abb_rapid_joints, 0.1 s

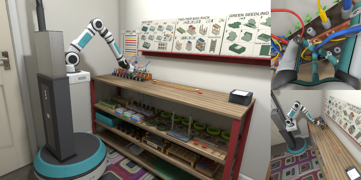R joints 13 34 114 140 30 24, 735 -66 847, 83 13 -54, -53 -9 -84, 13, tips 0 -14 133, 112 -36 129, 10 11 133, -11 10 132, -110 -35 132. Torso joints 563. Base. Camera -622 -1312 1173, 71 65 -27, 68 -74 2
MoveAbsJ [13.3,34.0,114.0,139.7,29.9,24.3], vmax, fine, tool0;
g_MoveTo 12.9;
Set_thumb [0.0,-14.0,132.8];
Set_index [112.3,-36.5,129.4];
Set_middle [10.3,10.8,133.0];
Set_ring [-10.6,9.8,132.4];
Set_little [-109.6,-35.4,132.2];
Set_torso [563.0];
Set_base [0.0,0.0,0.0];

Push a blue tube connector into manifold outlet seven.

MoveAbsJ [13.3,35.6,113.9,140.7,30.5,23.1], vmax, fine, tool0;
g_MoveTo 40.3;
Set_thumb [0.0,-14.9,132.8];
Set_index [112.3,-36.4,129.5];
Set_middle [2.7,32.4,138.8];
Set_ring [-2.2,37.6,140.3];
Set_little [-113.3,-36.4,128.7];
Set_torso [561.9];
